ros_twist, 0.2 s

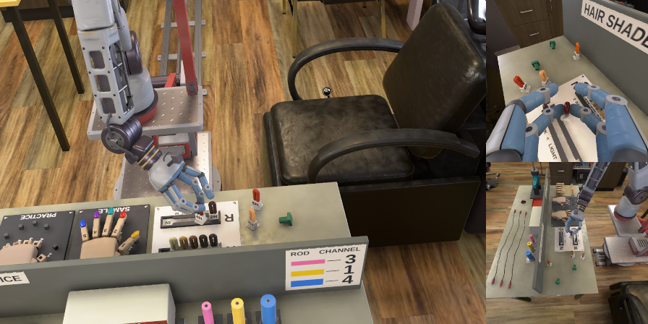R 747 220 110, 38 67 -63, 87 -49 1, 24, tips 18 -20 147, 18 20 146, -18 9 144, -18 -10 144. Camera 1620 322 1077, -72 1 -69, 6 100 -5

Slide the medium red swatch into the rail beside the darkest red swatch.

twist: {linear: {x: -0.046, y: -0.088, z: 0.001}, angular: {x: 0.04, y: -0.03, z: 0.71}}
gripper: {position: 0.025}
thumb: {thumb_x: 0.000, thumb_y: 0.000, thumb_z: 0.000}
index: {index_x: 0.000, index_y: 0.000, index_z: 0.000}
middle: {middle_x: 0.000, middle_y: 0.000, middle_z: 0.000}
ring: {ring_x: 0.000, ring_y: 0.000, ring_z: 0.000}
